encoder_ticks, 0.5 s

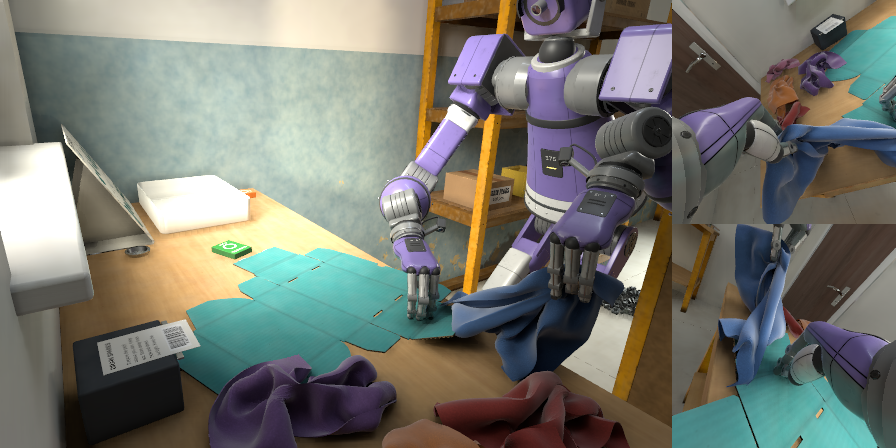R joints 58 15 -46 88 51 -44 -25, 523 90 756, 17 31 -94, 45 82 35, 0, tips 14 53 120, 23 47 124, 3 52 125, -13 51 122. L joints 46 53 -11 125 38 -89 40, 483 298 887, -1 0 -100, -99 -15 1, 0, tips 25 -44 123, 19 -56 127, 5 -38 120, -13 -47 122. Torso joints 384. Base. Camera 1036 560 1155, -53 -78 -33, -83 55 2
2711,2213,1526,3047,2630,1548,1764,0,14,53,120,23,47,124,3,52,125,-13,51,122,2567,2649,1929,3467,2483,1038,2506,0,25,-44,123,19,-56,127,5,-38,120,-13,-47,122,384,0,0,2048

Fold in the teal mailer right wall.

2706,2212,1517,3016,2628,1552,1749,0,19,71,110,19,33,117,5,42,121,-13,51,122,2502,2654,1944,3507,2395,1116,2516,0,19,-70,109,20,-33,117,5,-38,120,-13,-47,122,384,0,0,2048
